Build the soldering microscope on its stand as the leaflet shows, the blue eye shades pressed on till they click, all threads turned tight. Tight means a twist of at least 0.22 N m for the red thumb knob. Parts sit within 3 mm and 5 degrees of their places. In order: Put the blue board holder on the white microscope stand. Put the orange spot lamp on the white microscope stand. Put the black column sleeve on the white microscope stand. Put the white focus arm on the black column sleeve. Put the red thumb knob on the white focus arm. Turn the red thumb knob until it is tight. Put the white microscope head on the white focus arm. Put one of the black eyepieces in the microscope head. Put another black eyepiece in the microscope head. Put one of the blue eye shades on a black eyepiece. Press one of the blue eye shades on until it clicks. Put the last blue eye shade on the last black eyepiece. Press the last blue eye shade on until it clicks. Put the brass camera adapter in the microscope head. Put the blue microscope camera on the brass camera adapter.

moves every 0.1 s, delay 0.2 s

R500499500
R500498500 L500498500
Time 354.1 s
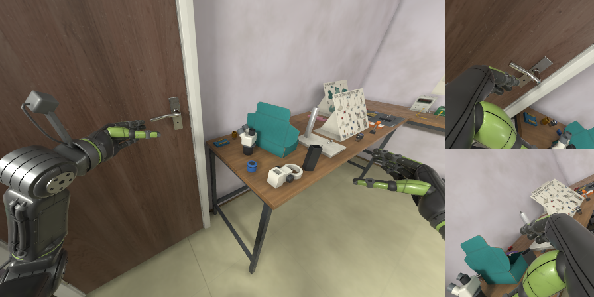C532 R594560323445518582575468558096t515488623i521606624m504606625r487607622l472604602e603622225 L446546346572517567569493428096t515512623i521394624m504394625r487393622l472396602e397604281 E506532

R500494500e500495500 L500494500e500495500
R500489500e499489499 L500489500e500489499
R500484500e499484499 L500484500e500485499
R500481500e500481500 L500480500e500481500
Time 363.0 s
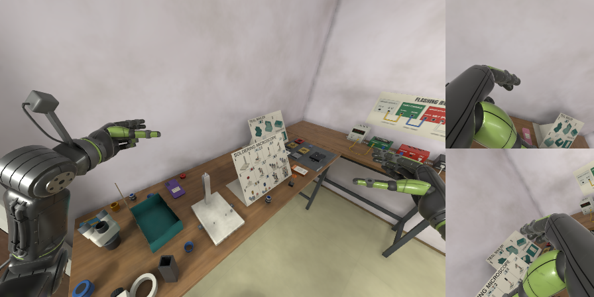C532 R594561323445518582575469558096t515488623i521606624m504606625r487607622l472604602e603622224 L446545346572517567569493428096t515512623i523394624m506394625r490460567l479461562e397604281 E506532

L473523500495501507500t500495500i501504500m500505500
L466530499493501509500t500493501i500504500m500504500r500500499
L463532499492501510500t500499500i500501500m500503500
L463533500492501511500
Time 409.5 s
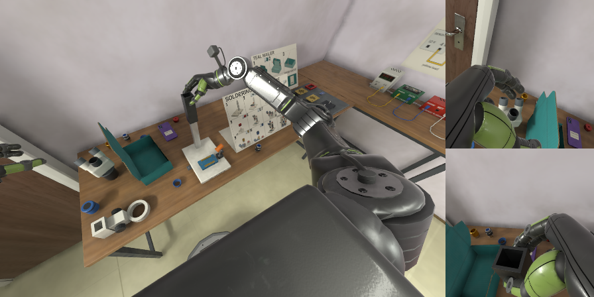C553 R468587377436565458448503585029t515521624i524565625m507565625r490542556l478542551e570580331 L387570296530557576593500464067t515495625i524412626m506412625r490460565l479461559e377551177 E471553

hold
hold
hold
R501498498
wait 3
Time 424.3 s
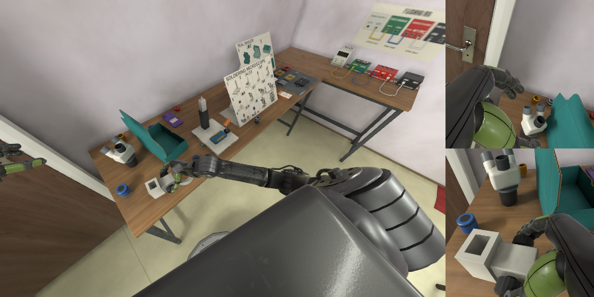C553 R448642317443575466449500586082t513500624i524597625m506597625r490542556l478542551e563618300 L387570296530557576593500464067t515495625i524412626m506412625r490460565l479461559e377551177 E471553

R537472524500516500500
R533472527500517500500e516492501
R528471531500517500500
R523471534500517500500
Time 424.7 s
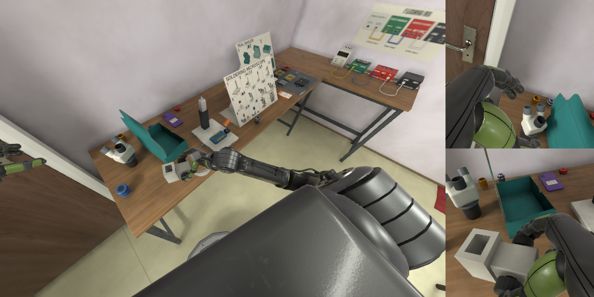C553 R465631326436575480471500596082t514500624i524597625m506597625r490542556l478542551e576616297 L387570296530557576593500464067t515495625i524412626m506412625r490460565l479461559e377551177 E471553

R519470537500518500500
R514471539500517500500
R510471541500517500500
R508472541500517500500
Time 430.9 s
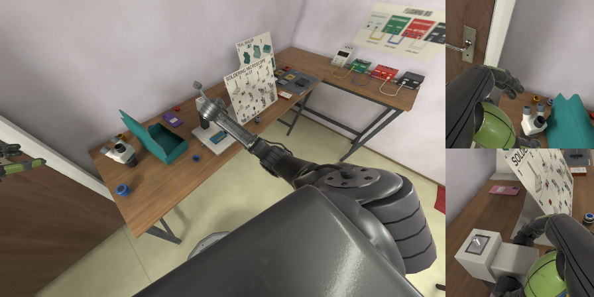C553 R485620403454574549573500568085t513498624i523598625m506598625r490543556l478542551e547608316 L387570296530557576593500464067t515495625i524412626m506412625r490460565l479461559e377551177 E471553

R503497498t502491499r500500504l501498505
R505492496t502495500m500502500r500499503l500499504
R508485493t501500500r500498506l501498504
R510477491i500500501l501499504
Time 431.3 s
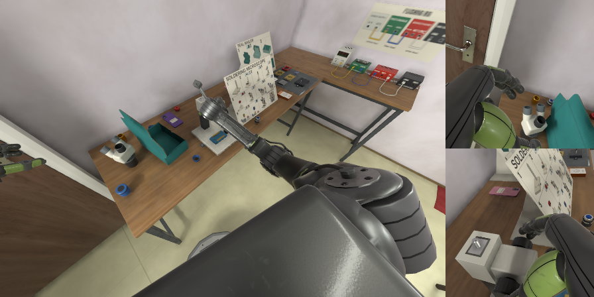C553 R485619402454574549573500568096t514488623i523605624m506606625r490542559l478540554e547608317 L387570296530557576593500464067t515495625i524412626m506412625r490460565l479461559e377551177 E471553

R509471491r500499505l501499504
R506469494m501500500r500500502e501490509
R503471498r500500502
R501477500
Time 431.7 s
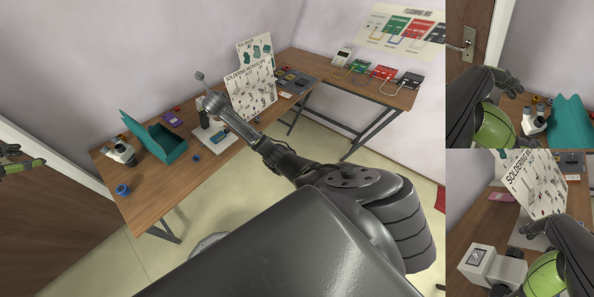C553 R488608399454574549573500568096t515489623i523604625m506605625r490540565l479539559e549607318 L387570296530557576593500464067t515495625i524412626m506412625r490460565l479461559e377551177 E471553

R501482500
R501490499
R501496499
hold
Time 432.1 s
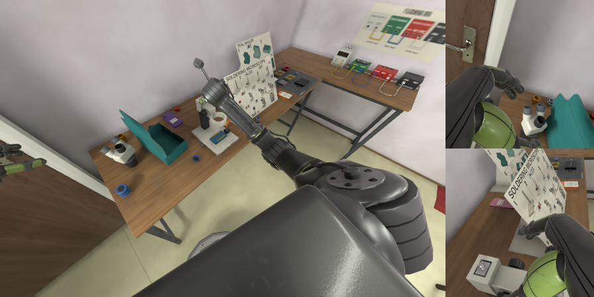C553 R489599399454574549573500568096t515489623i523603625m507605625r490540566l479539559e548603321 L387570296530557576593500464067t515495625i524412626m506412625r490460565l479461559e377551177 E471553

hold
hold
hold
R501500500
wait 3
B502499497
B508494489
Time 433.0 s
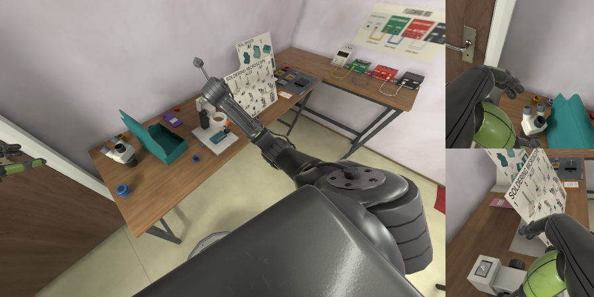C553 R489599399454574549573500568096t515489623i523603625m507605625r490540566l479539559e548603321 L387570296530557576593500464067t515495625i524412626m506412625r490460565l479461559e377551177 E471553

B517488477
R503502504 B526482465
B534476454
B540470445
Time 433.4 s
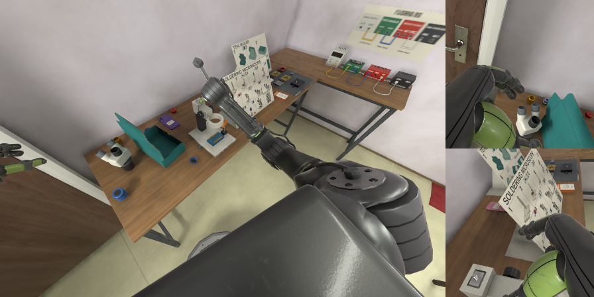C552 R489598400454574550573499568096t515489623i523603625m507605625r490540566l479539559e548603324 L387570297530557577593501464067t515495625i524412626m506412625r490460565l479461559e378551180 E471553

B545466438
B549463433
B551461429
B551460428
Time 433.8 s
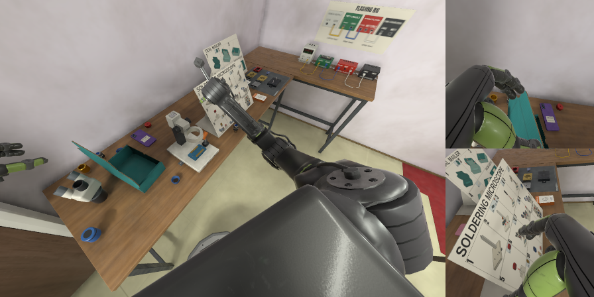C553 R489599400454574549573500568096t515489623i523603625m507605625r490540566l479539559e549603322 L388570297530557576593500464067t515495625i524412626m506412625r490460565l479461559e378551178 E471553

B550460429
B548462432
B545466437
B540470445
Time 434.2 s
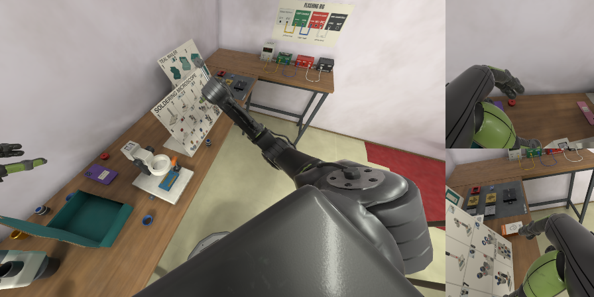C553 R489599399454574549573500568096t515489623i523603625m507605625r490540566l479539559e549603321 L388570296530557576593500464067t515495625i524412626m506412625r490460565l479461559e378551177 E471553

B534475454
B527481463
B518487474
B509493486
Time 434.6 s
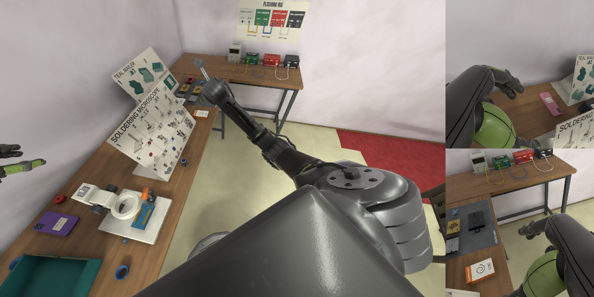C553 R489600398454574549573500568096t515489623i523603625m507605625r490540566l479539559e548603320 L387570295530558576593500464067t515495625i524412626m506412625r490460565l479461559e378551175 E471553

hold
hold
hold
hold
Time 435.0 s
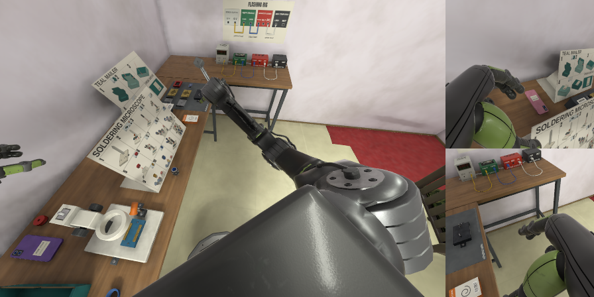C553 R489599398454574549573500568096t515489623i523603625m507605625r490540566l479539559e548603320 L387570295529558576593501464067t515495625i524412626m506412625r490460565l479461559e377551175 E471553

hold
hold
hold
hold
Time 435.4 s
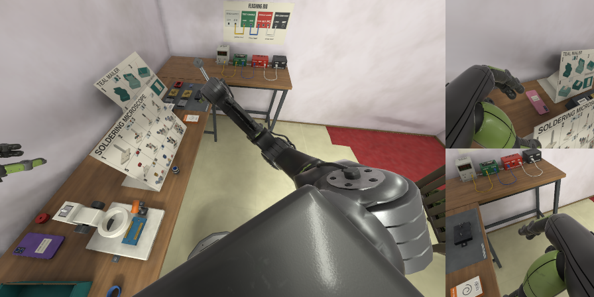C553 R489599399454574549573500568096t515489623i523603625m507605625r490540566l479539559e548603321 L387570296530557576593500464067t515495625i524412626m506412625r490460565l479461559e377551177 E471553

hold
hold
E506499
E526499
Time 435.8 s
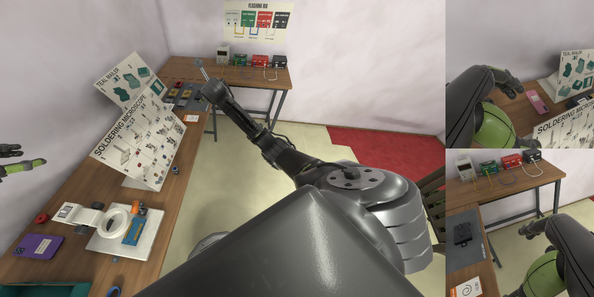C553 R489599399454574549573500568096t515489623i523603625m507605625r490540566l479539559e548603321 L387570296530557576593500464067t515495625i524412626m506412625r490460565l479461559e377551177 E471553

E556497
E589496
E617495
E636494
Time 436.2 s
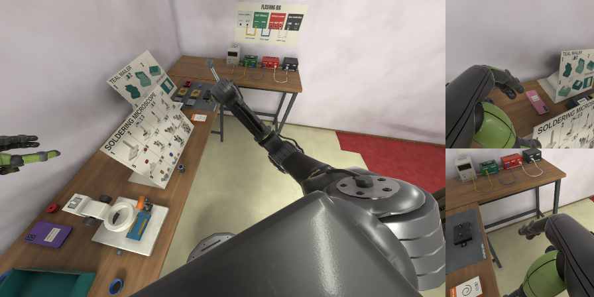C553 R505599399459574554579500561096t515489623i523603625m507605625r490540566l479539559e556603316 L394570307537557573589500455067t515495625i524412626m506412625r490460565l479461559e373551189 E476553

E646494
L501499499 E645493
E634494
E612495
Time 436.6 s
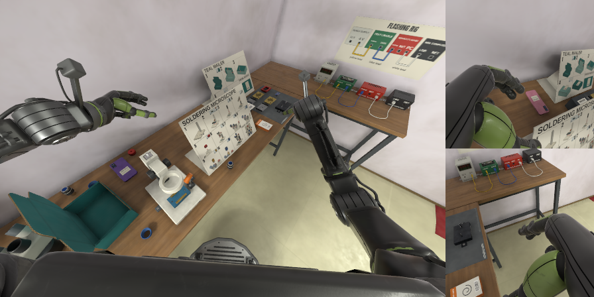C551 R593600371494574567600500510096t515489623i523603625m507605625r490540566l479539559e593604273 L450571351570557543552500414067t515495625i524412626m506412625r490460565l479461559e370552262 E508551

E581497
E547498
hold
hold
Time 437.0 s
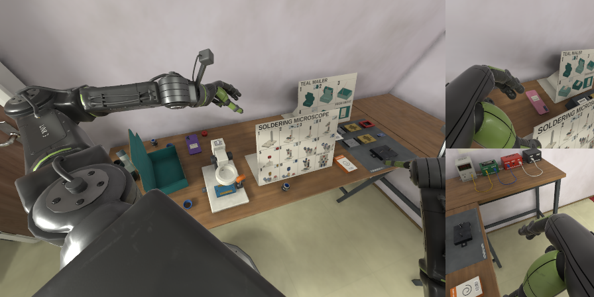C550 R651600305528574561591500459096t515489623i523603625m507605625r490540566l479539559e602604221 L517571359582557502502500400067t515495625i524412626m506412625r490460565l479461559e404552323 E538550

hold
hold
hold
hold
hold
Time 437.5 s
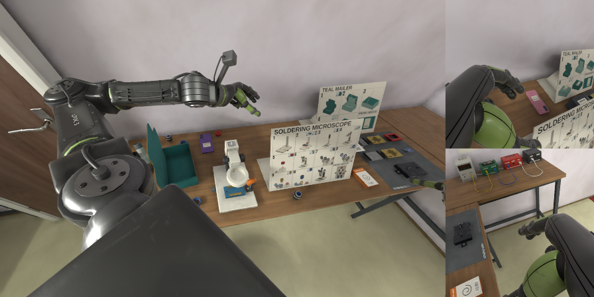C550 R657600293533574559588500452096t515489623i523603625m507605625r490540566l479539559e601604213 L527571358582557496495500400067t515495625i524412626m506412625r490460565l479461559e411552330 E543550

L500501500500500501500
L501505505500500502500
L502511511500501504500
L502518517499502506500
L502524522499502508500
L501530527499502509500
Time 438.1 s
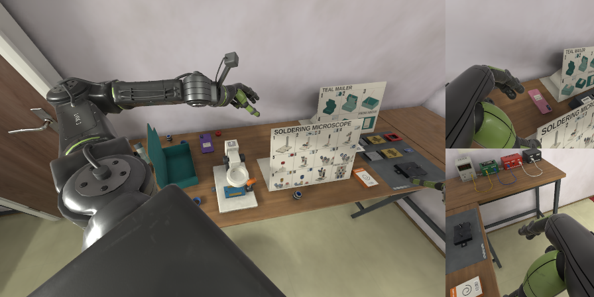C550 R657600293533574559588500452096t515489623i523603625m507605625r490540566l479539559e601604213 L527573360581559496494500400067t515495625i524412626m506412625r490460565l479461559e412553331 E543550

L499537530500502511500
L497542533500503512500e514504511
L494547535500504514500e517503512
L491550535501504514500e517504511
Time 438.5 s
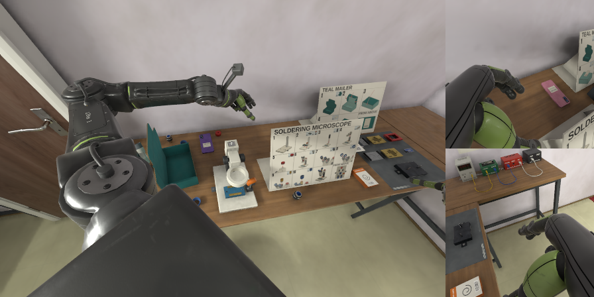C550 R656600293533574559588500452096t515489623i523603625m507605625r490540566l479539559e601604213 L527588373570571491491497400067t515495625i524412626m506412625r490460565l479461559e417555334 E543550

L487553535502504515500
L482554535503505516500
L478552534504505516500
L475549533505505516500e519507508
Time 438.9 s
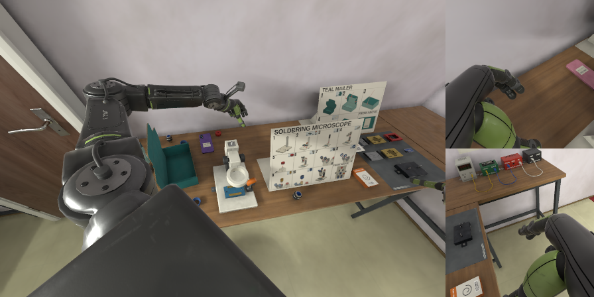C550 R656600293533574559588500452096t515489623i523603625m507605625r490540566l479539559e601604213 L522612389553584487485495401067t515495625i524412626m506412625r490460565l479461559e424557339 E543550

L472544531505506516500e520505508
L471537529506506515500e520506508
L471533526506505514500e518507506
L473525524506505513500e517506505
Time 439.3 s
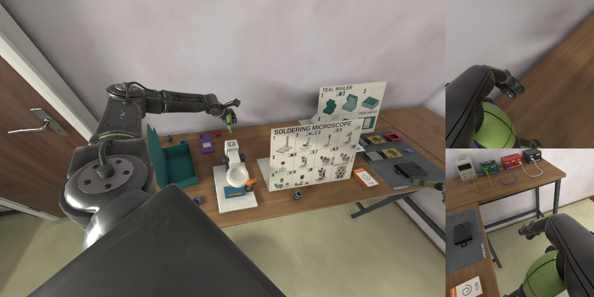C550 R656600293533574559588500452096t515489623i523603625m507605625r490540566l479539559e601604213 L512633402532594488478496403067t515495625i524412626m506412625r490460565l479461559e433560343 E543550

L475520521506505512500e515506504
L479514518506504510500e512507503
L483509513505503508500e509505502
L488505509504503506500e508503502
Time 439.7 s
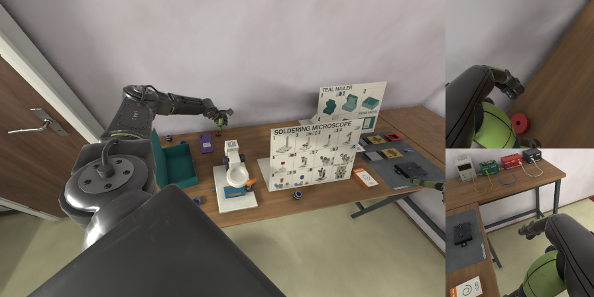C550 R656600293533574559588500452096t515489623i523603625m507605625r490540566l479539559e601604212 L497648415509599495469498405067t515495625i524412626m506412625r490460565l479461559e440563345 E543550

L494502505e506502501
L497499501501500501500
L499498499
hold
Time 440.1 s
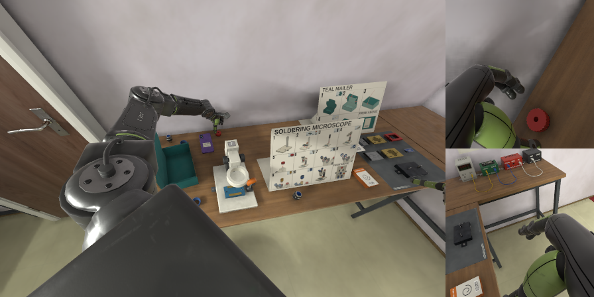C550 R656600293533574559588500452096t515489623i523603625m507605625r490540566l479539559e601604213 L492651420500600500465500406067t515495625i524412626m506412625r490460565l479461559e442564345 E543550

hold
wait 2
L501497497
hold
hold
